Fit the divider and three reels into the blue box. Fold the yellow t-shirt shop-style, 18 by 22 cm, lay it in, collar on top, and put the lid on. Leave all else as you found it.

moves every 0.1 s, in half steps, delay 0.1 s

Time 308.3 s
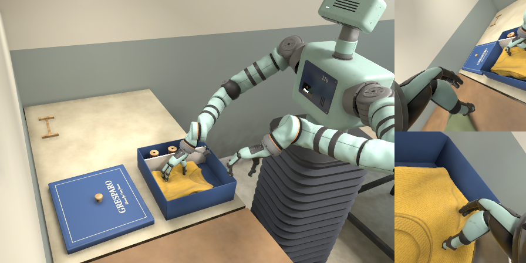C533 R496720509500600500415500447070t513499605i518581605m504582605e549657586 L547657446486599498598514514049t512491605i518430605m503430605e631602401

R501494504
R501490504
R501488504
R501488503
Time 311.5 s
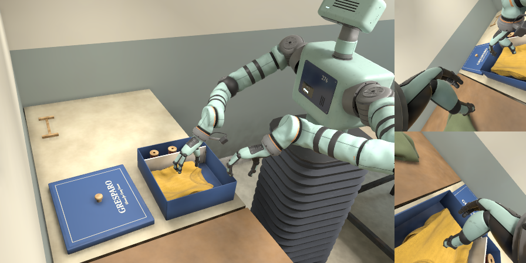C533 R508690488500600496418498442063t513502605i518578606m503578605e544649576 L547657446486599498598514514049t512491605i518430605m503430605e631602401

R518498474t500499500i500499500m500499500
R515502479t500503500i500497500m500499500
R509500490t500496499i500502500m500502500
hold
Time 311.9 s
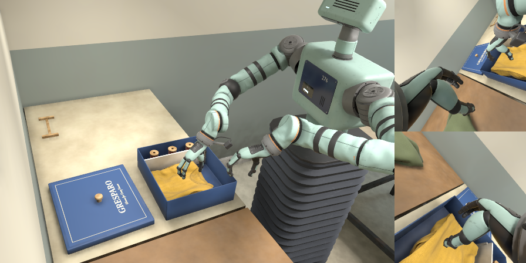C533 R511691482500600496419498441061t513503605i518577606m503577605e546650571 L547657446486599498598514514049t512491605i518430605m503430605e631602401

hold
Rt500499500
R501498503
hold
R502500501
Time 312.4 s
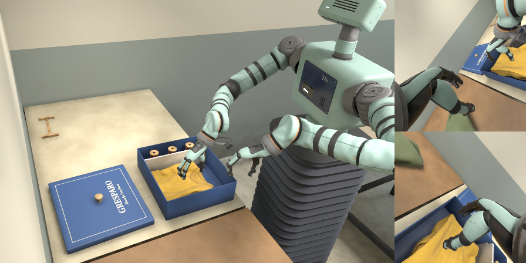C533 R512691481500600496419497441066t512500605i518578606m503579605e546650570 L547657446486599498598514514049t512491605i518430605m503430605e631602401

R506506495
R509514492t500501500m500499500
R511522493t500506500i500498500m500498500
R513526492t500501500i500501500m500499500
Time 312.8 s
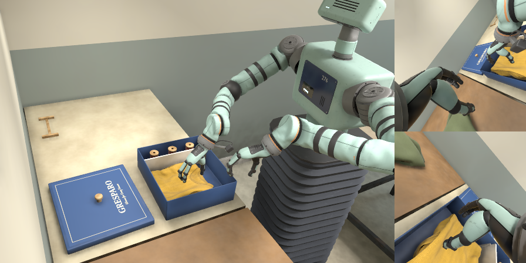C533 R513693480500600496419497441065t512500605i518578606m503578605e547650569 L547657446486599498598514514049t512491605i518430605m503430605e631602401

R511530491499500497500t500506500i500496500m500497500
R511534491t500498500i500500499m500500501
R511536493m500501500
R509536497500502500500t500497500i500501500m500501500
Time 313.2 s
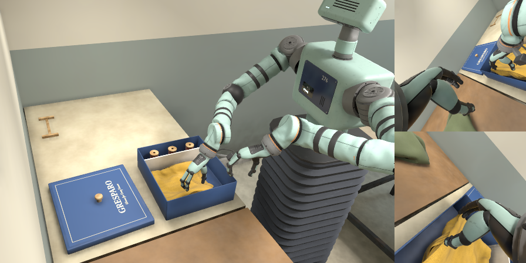C533 R515701477501600495419498441059t513504605i518576606m503576605e549653566 L547657446486599498598514514049t512491605i518430605m503430605e631602401

R507536498
R504534499m500499500
R504528499499500497500
R504524499
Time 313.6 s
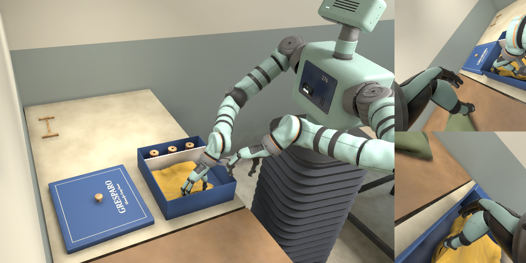C533 R516709476502600496418499442062t512502605i518577605m503577605e552655564 L547657446486599498598514514049t512491605i518430605m503430605e631602401

R504522501
R503522503
R501520503
R501516503
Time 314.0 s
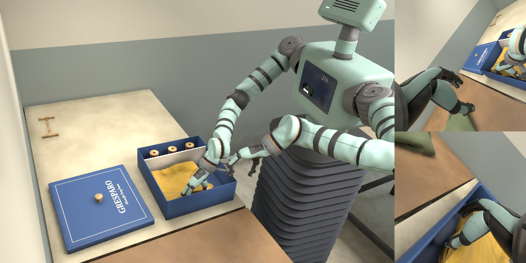C533 R517715476503600495419500442062t512502605i518577606m503577605e554656562 L547657446486599498598514514049t512491605i518430605m503430605e631602401

R501512503e500496494
R501510503
R501510504
R501506504t500502500i500499500m500499500
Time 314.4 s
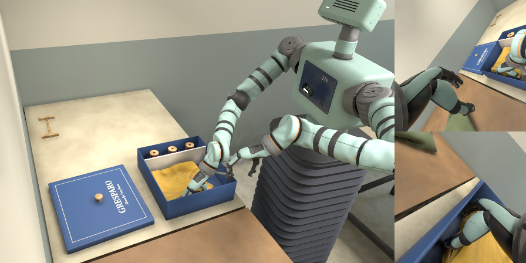C533 R517719476503600495419499442062t513502605i518577606m503577605e555656561 L547657446486599498598514514049t512491605i518430605m503430605e631602401

R501504504t500506500i500496500m500497500
Rt501510500i500493500m500496499
R501498503m500496500
Ri500496500m500496500
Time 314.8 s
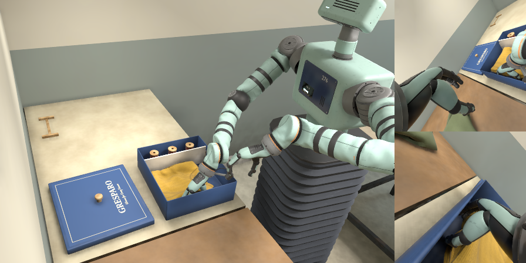C533 R517721476503600495419499442051t513508605i518572606m503573605e555657561 L547657446486599498598514514049t512491605i518430605m503430605e631602401

Rt500502500i500497500m500496500
Rm500496500
R501496504m500497500
R498496508501500503500i500499500m500498500
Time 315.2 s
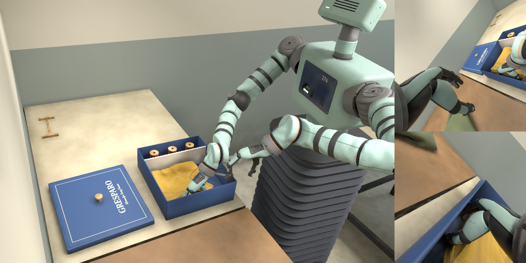C533 R517721476503600495419499442045t513511605i518568606m503569605e555657561 L547657446486599498598514514049t512491605i518430605m503430605e631602401

R497496510503500503500i500499500m500498500
R500498508505500504500
R498498508505500504500i500499500
R497496510503500503500i500499500m500499500
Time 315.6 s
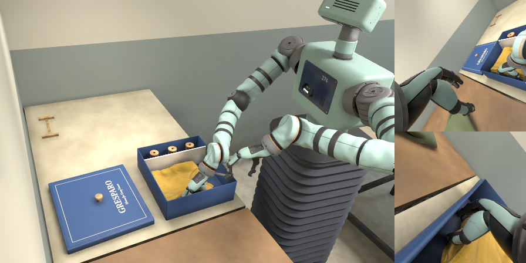C533 R516721477500600498419499442043t513512605i518567606m503567605e555657561 L547657446486599498598514514049t512491605i518430605m503430605e631602401

R499496510503500503500
R499496510503500503500i500499500m500499500
R497496510503500503500
R498496508505500504500
